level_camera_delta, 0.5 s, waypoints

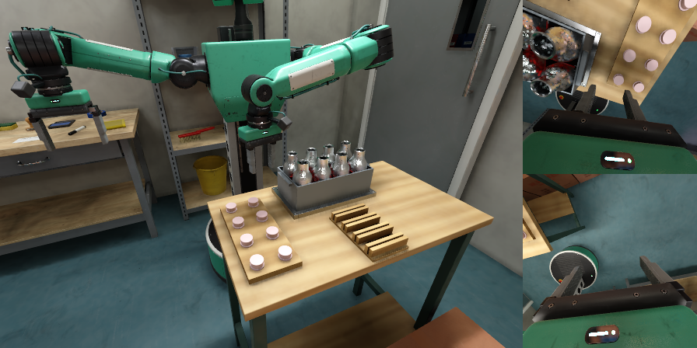R -470 209 584, 0 100 0, -96 0 -28, 110. L -10 318 634, 1 100 0, -85 1 -52, 52. Base. Camera 466, -2 48 88, 100 4 0

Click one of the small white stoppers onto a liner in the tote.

R500500500500500501500 L472572493499500500500 B500500500
